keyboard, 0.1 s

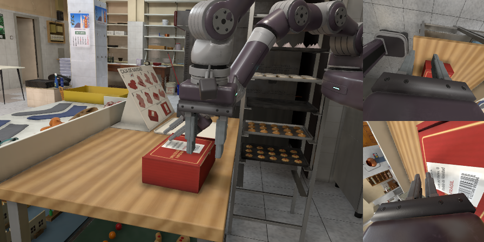R -22 241 788, -71 67 22, 64 75 -19, 14. L 52 173 484, 2 100 8, -96 -1 29, 43. Base. Camera 347, 1 25 97, 100 -4 0

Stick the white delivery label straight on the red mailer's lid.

R> f4
